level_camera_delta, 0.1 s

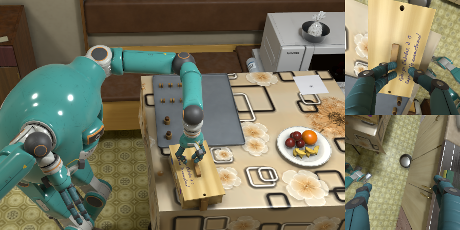R -242 1158 812, 37 92 -14, 36 -28 -89, 126, tips 0 -75 146, 12 74 147, -12 74 147. L 113 1345 1152, 2 100 1, -94 2 -34, 22, tips 0 20 146, 12 -19 147, -12 -19 147. Base. Camera 2241, 2 70 72, 100 -3 0

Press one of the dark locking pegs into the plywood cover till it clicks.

R500500500 L486507550500483500501t500499500i500500500m500500500
